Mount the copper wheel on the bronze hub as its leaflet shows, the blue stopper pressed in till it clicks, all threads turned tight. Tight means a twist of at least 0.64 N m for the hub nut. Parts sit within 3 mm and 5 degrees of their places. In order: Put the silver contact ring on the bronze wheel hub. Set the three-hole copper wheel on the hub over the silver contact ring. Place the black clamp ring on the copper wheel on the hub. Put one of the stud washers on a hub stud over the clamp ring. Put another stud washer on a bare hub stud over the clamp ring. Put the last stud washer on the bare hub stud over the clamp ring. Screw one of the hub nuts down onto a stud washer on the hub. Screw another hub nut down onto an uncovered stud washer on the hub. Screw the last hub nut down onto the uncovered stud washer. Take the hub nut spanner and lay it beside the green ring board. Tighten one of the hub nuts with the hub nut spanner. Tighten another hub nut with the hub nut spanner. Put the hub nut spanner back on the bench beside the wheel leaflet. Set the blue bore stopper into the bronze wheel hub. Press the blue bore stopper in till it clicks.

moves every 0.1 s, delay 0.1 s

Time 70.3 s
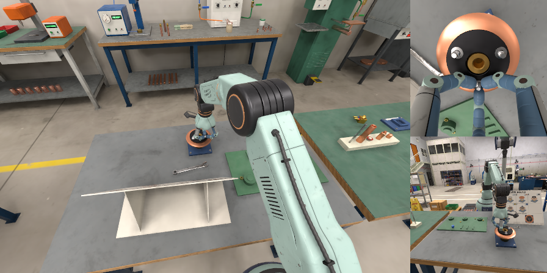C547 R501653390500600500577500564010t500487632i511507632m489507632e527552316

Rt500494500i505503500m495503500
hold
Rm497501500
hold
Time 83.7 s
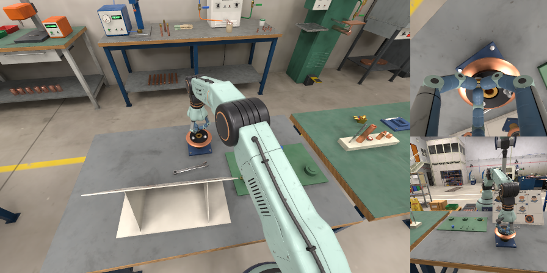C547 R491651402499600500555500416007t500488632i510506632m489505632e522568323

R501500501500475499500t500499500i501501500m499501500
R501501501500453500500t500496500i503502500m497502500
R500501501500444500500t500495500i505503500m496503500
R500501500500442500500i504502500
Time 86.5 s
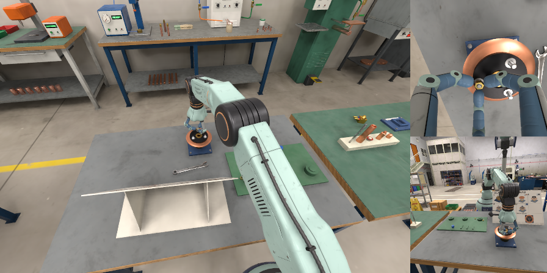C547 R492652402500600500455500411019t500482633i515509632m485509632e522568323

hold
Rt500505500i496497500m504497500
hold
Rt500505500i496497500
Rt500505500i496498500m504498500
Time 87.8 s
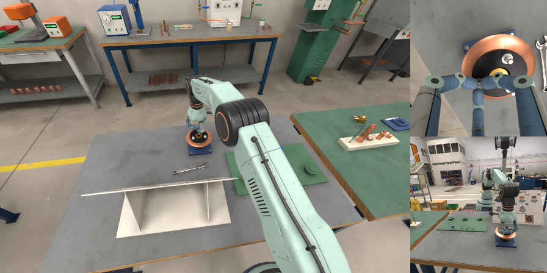C547 R491652402500600500427500432008t500489631i510506632m489506632e522568323

R500500501500558501500
R500501501500558500500
R500501501500558500500
R500501501500557500500
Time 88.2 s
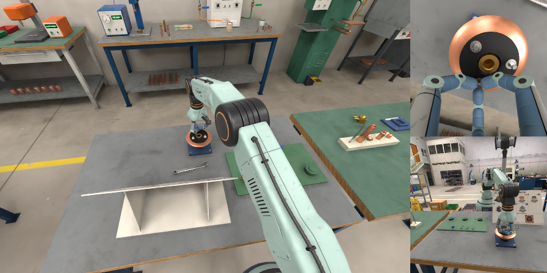C547 R491652402500600500401500513008t500489631i511506632m489506632e522568323

R500501501500557500500
R500501501500558501500
R500501501500558501500
R500501502500557500500
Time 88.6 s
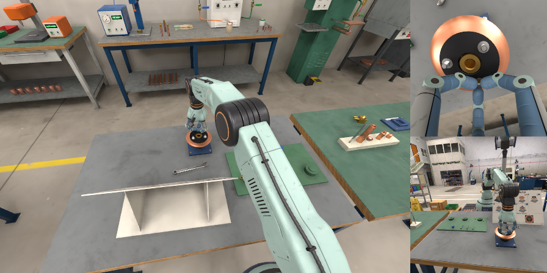C547 R491652401500600500446500584008t500489631i511506632m489505632e522568323

R500501502500557500500
R501501502500558500500
R501501501500558500500
R501501501500558500500
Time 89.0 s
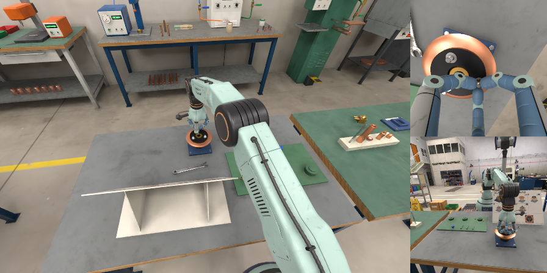C547 R491652402500600500529500596007t500488632i510506632m489505632e522568323

R501501501501558500500
R501501501501558500500t500505497i492495493m509498495
R501501501500557501500
R501501501500557501500
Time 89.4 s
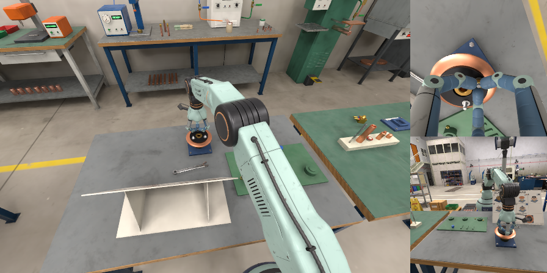C547 R491652402500600500592500539007t500488632i510506632m489505632e522568323

R501501501500558500500
R501501501500558500500
R501501501500558500500
R501501501500558500500
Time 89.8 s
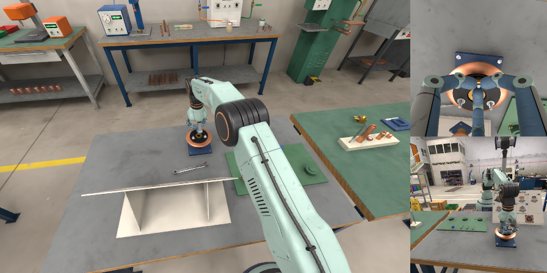C547 R491652402500600500589500454007t500488632i510506632m489505632e522568323

R501501501500554500500
R501501501500534500500
R501501501500512500500
hold
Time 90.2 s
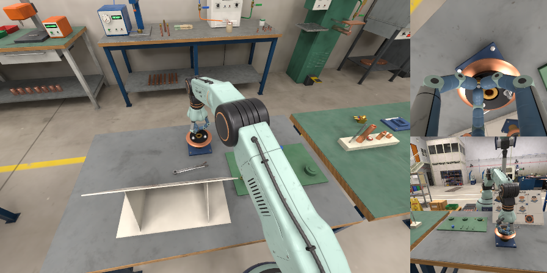C547 R491652402500600500554500416007t500489632i510506632m489505632e522568323

hold
Rt500503499i496497497m505499498
R501501501500495500500t500500499i499500500m501500500
R501501501500475500500t500498500i502501500m498501500
R501501501500453499500t500495500i504502500m496502500
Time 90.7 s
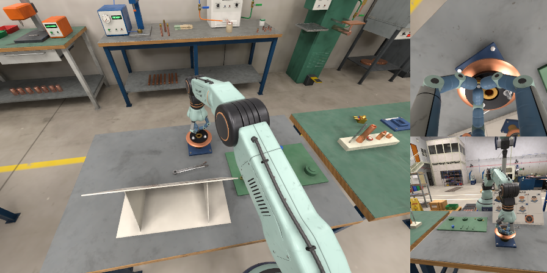C547 R491652402499600500567500425008t500488631i510506632m488505632e522568323

R500501500500443499500i505502500
R500501500500443500500m498502500
R500500500500443500500
R500500500500443500500t500499500
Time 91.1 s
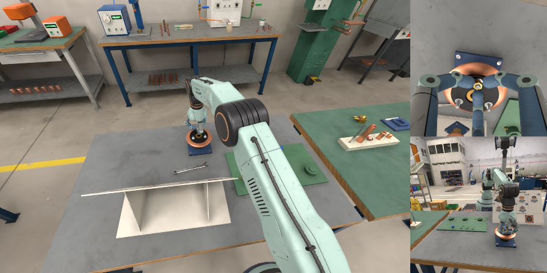C547 R492652402500600500600500503017t500484632i515508632m485508632e522568323

R500500500500443500500m500501500
R500500500500442500500t500499501
R500500500500443500500t500499501i501501501
R500500500500443500500
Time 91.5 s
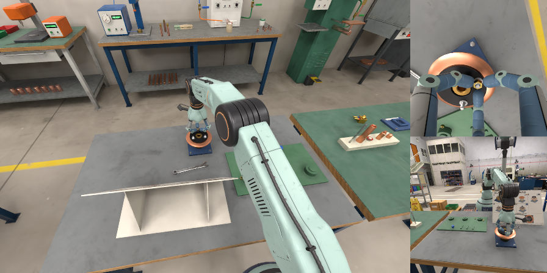C547 R491652402500600500562500578018t500483632i515508632m485508632e522568323

R500500500500443500500
R500500500500442499500
R500500500500443499500
R500501500500443500500
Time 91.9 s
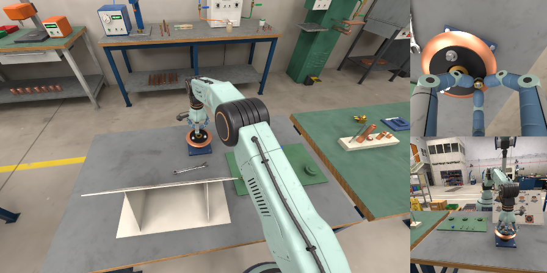C547 R491652402500600500481500598019t500482633i516509633m485508632e522568323

R500501500500442500500
R500500500500442499500
R500500500500442499500
R500500500500443500500
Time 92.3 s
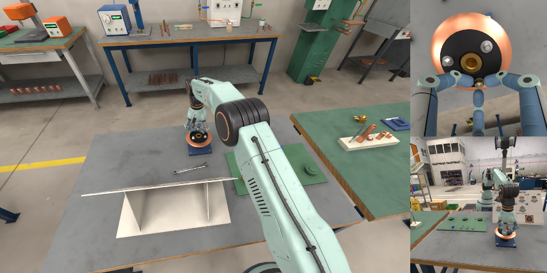C547 R492652402500600500412500548019t500482633i516509633m485508632e522568323

R500500500500443500500
R500500500500442499500
R500500500500442499500
R500500500500443500500
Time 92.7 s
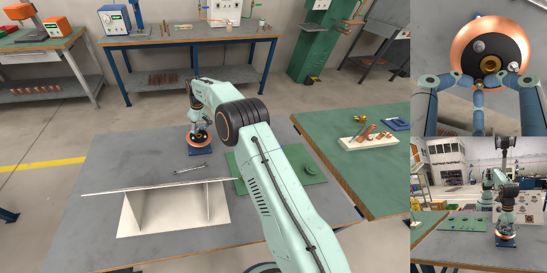C547 R492652402500600500407500464019t500482633i516509633m485508632e522568323

R500500500500443500500
R500500500500446499500
R500500500500466499500
R500500500500488500500
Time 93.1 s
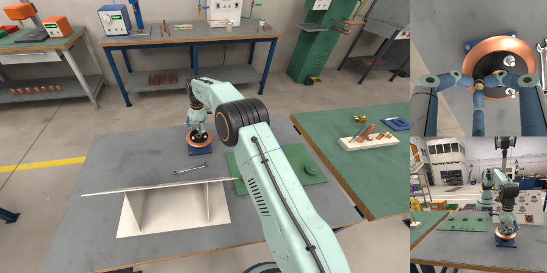C547 R492652402500600500454500411019t500482633i516509633m485508632e522568323

hold
hold
Rt500505500i495497500m504498501
hold
Rt500505500m504498500
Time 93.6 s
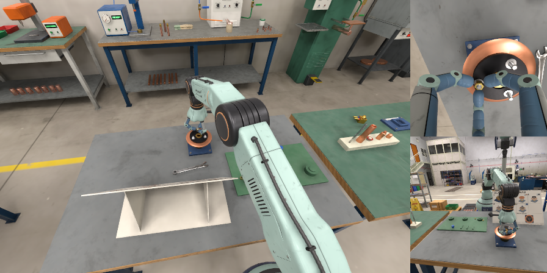C547 R492652402500600500455500411015t500485633i514508633m486508633e522568323

Rt500504500i495497500m501500500
Rt500504500i499500499
Rt500501499i497499498m503498498
Rt500502497i494497495m507496495
Rt500503496i493495494m508495494
R500501500500504500500
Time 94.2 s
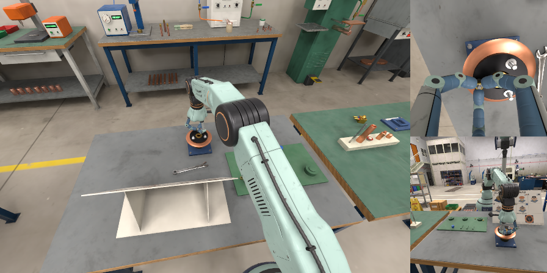C547 R492652402500600500455500411009t500488632i511507633m488507633e522568323

R500500501500524500500i493496496m507496496
R500500501500546500500
R500500501500555500500t500504498i492496495
R500501500500558501500t500505497i491495493m508495494
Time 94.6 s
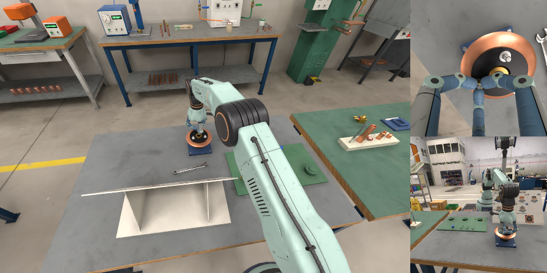C547 R491652402500600500420500440008t500489631i511506633m489506632e522568323

R500501500500558501500i490495493
R500501501500558500500
R500501501500558500500
R500500501500558500500
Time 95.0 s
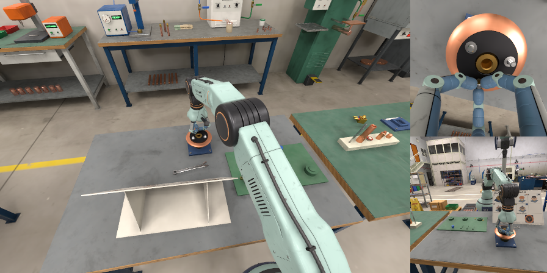C547 R491652402500600500403500523008t500489631i511506632m489506632e522568323

R500501501500558501500
R500501501500557501500
R500501501500557500500
R500501502500558500500
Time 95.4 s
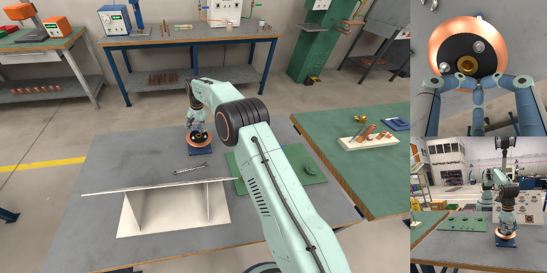C547 R491652401500600500455500589008t500489631i511506632m489505632e521568323

R501501501500558501500
R501501501500557501500
R501501501500558500500
R501501501500558500500
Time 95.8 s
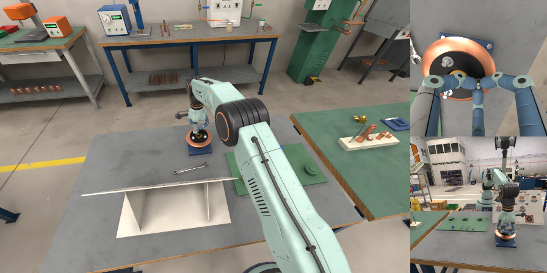C547 R491652402500600500540500592008t500488632i510505632m489505632e522568323

R501501501500558500500
R501501501500558500500m509497495
R501501501500558500500
R501501501500558500500
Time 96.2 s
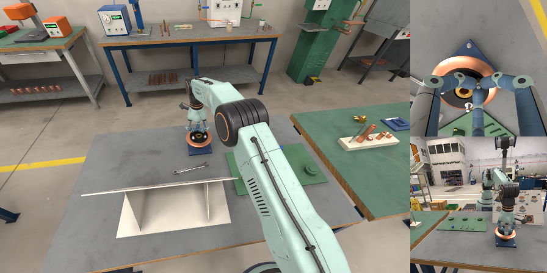C547 R491652402500600500596500528008t500488632i510505632m489505632e522569323

R501501501500558500500
R501501501500558500500
R501501501500558500500
R501501501500554500500
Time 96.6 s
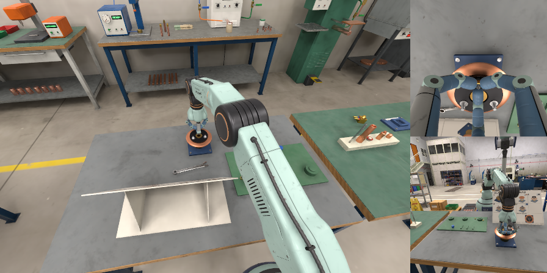C547 R491652402500600500583500444008t500488632i510506632m489505632e522569323

R501501501500533500500
R500501500500512500500
hold
hold
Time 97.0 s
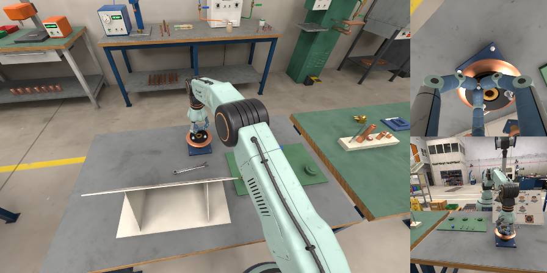C547 R491652402500600500554500416008t500489631i510506632m489506632e522568323

Rt500504498i494496496m507498496
R501501501500495500500t500501500i498498499m503499499
R501501501500475500500t500499500i501500500m499500500
R500501500500454499500t500496500i503502500m497502500
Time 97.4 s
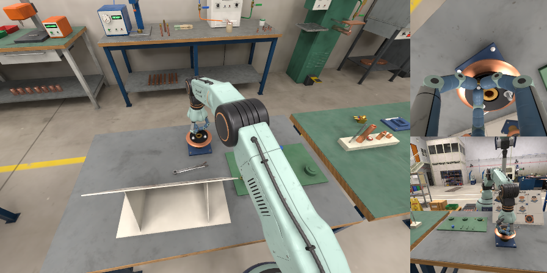C547 R491652402499600500567500425009t500488632i510506633m488506633e522569323

R500501500500444499500t500495500i504502500m497503500
R500501500500442500500
R500500500500443500500i502501500m498501500
R500499500500442500500i502501500
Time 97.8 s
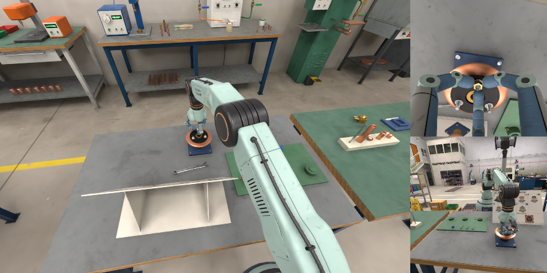C547 R491653402500600500600500501017t500483632i514508633m485508633e521568323

R500499500500442500500
R500500500500442500500t500499501m500501500
R500500500500443500500
R500500500500442500500
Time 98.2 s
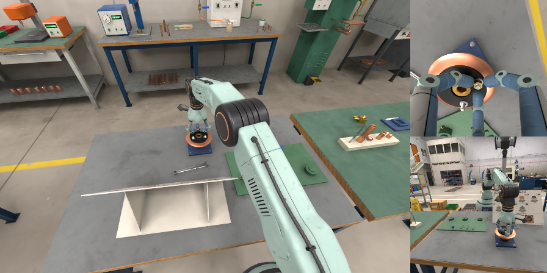C547 R491653402500600500563500577019t500483632i515509633m484509633e522568323

R500500501500442500500
R500500501500443499500
R500500500500443499500
R500500499500443500500
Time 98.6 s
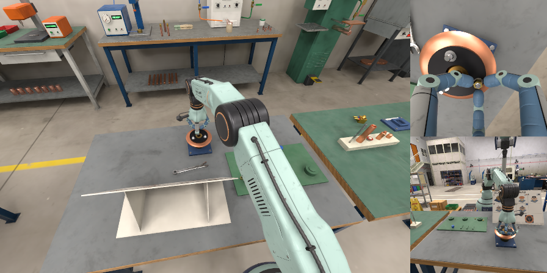C547 R491653402500600500481500598019t500482633i515509633m484509633e522568323

R500500500500442500500
R500500500500443499500
R500501500500442499500
R500500500500443499500
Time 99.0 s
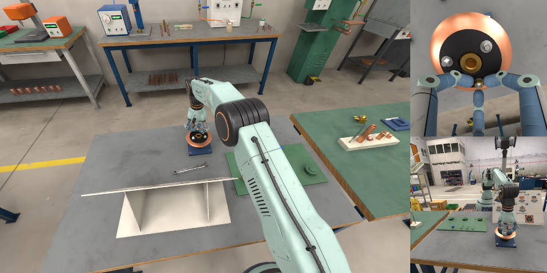C547 R491653402500600500413500549019t500482633i515509633m484509633e522568323

R500500500500443500500
R500500500499442500500
R500500500500442499500
R500500500500443499500
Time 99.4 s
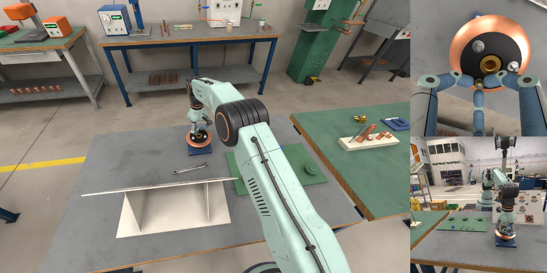C547 R491653402500600500407500465019t500482633i515509633m484509633e522568323

R500500500500443500500
R500500500500447500500
R500500500500466500500
R500500500500488500500
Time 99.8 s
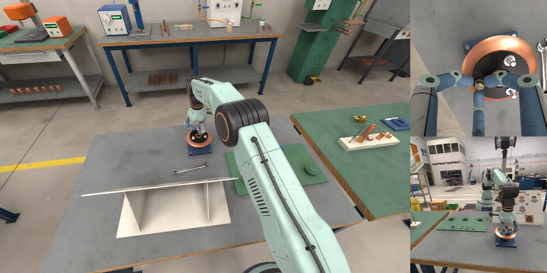C547 R491653402500600500453500412019t500482633i515509633m484509633e522569323

hold
hold
Rt500505500i496498500m505497500
hold
Rt500505500i496498500
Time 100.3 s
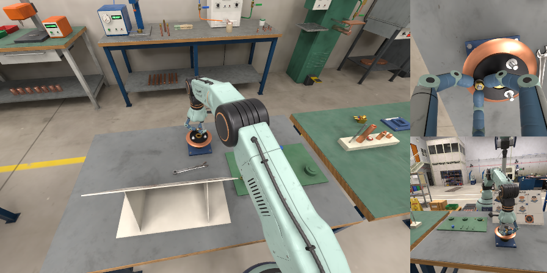C547 R491653402500600500454500411015t500485633i514508633m486508633e522568323

Rt500504500i495497500m501500500
Rt500504500i499500500m500500499
Rt500501499i498499498m503498498
Rt500502497i495497495m507496495
Rt500504495i492495493m510494493
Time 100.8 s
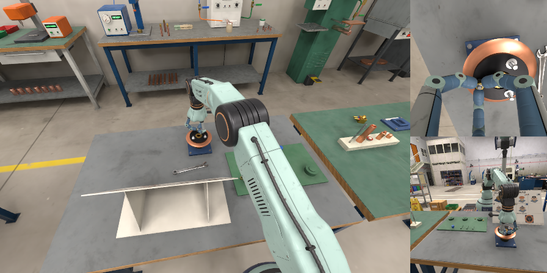C547 R491653402500600500454500411010t500489633i512507633m488507633e522569323

R500500500500504500500
R500500500500524500500t500504497i492496495m508495495
R500500500500546500500
R500500500500556500500t500505497i491495494m509495494
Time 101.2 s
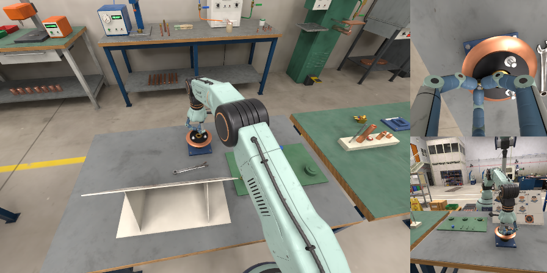C547 R491653402500600500434500425008t500489631i511506632m489506632e522568323

R500500500500557500500
R500500500500557500500
R500500501500558500500
R500500501500558501500
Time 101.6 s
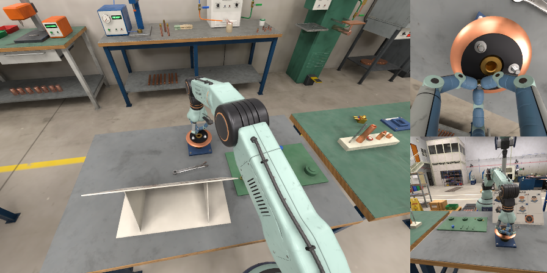C547 R491653402500600500400500502008t500489631i511506632m489506632e521569323

R500500501500558501500
R500500501500558500500
R500500501500557500500
R500500501500558500500m508497495
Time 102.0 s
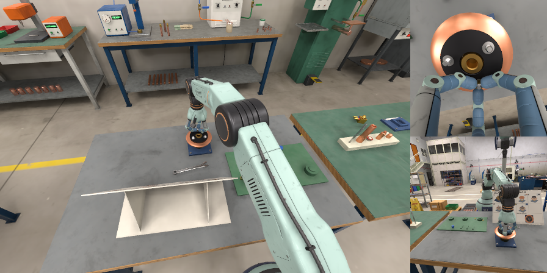C547 R491653402500600500438500578008t500488632i511506632m489505632e521569323

R500500501500557500500
R500500501501557501500
R500500501501558501500
R500500501500559500500
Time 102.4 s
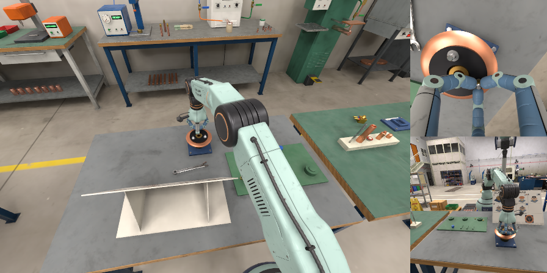C547 R491653402500600500519500598008t500488632i511506632m489505632e522568323

R500500501500558500500
R500500501500558501500
R501500501500557501500
R501500501500557500500
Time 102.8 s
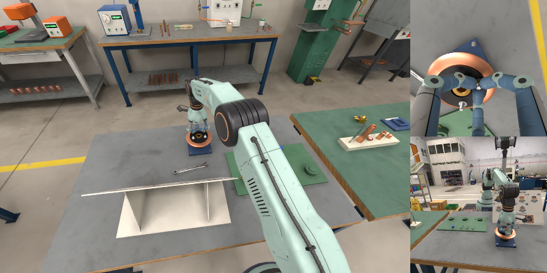C547 R491653402500600500588501548008t500488632i511506632m489505632e522568323

R501500501500558500500
R501500501500558500500
R501500501500557500500
R500501501500558500500
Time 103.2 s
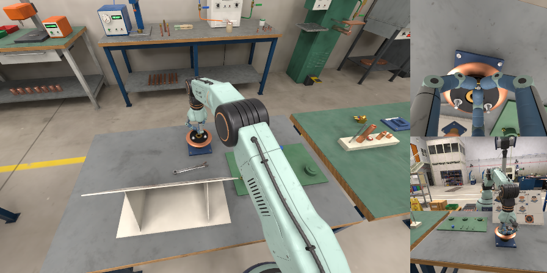C547 R491653402500600500593500464008t500488632i510506632m489505632e522569323

R501501501500553500500
R501500500500534500500
hold
Ri493495495
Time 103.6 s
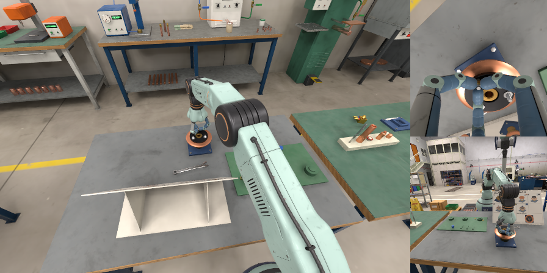C547 R491653402500600500554500416008t500489632i510506632m489505632e522568323

R500500501500500500500
hold
hold
R501501500t500504497i495496496m507497496
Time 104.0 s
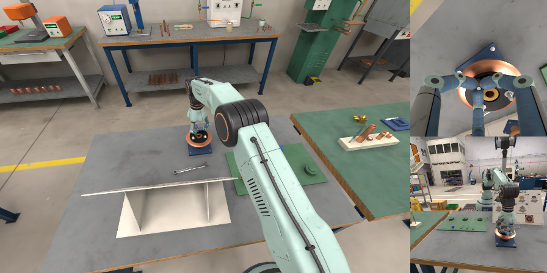C547 R491653402500600500554500416008t500489632i510506632m489506632e522569323

R501501500500496500500t500501499i498499499m503499499
R501501500500476500500t500499500i501501500m499501500
R500500500500455500500t500497500i503502500m497502500
R500500500500447500500t500496500i504502500m497503500
